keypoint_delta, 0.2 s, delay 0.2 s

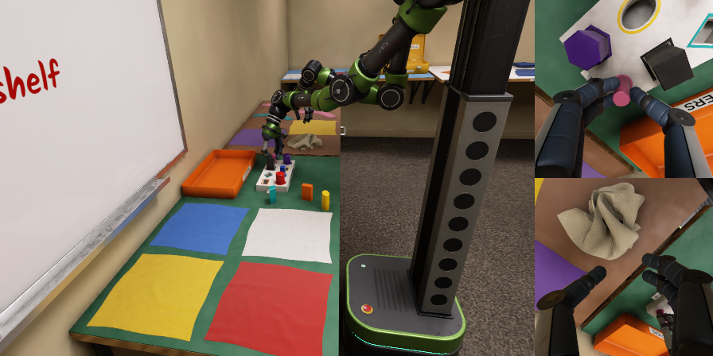R 141 462 1506, 1 100 0, 55 -1 -84, 43, tips 0 -30 145, 12 30 147, -12 30 147. L -7 556 1288, 1 100 3, -77 3 -64, 11, tips 0 14 145, 12 -13 146, -12 -14 146. Base. Camera 614, -3 46 89, 100 6 0

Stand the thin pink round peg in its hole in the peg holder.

R500500500500500500500500500t500500500i500500500m500500500 L500501499491500492511500509t500508500i500492500m500491500 B500500500
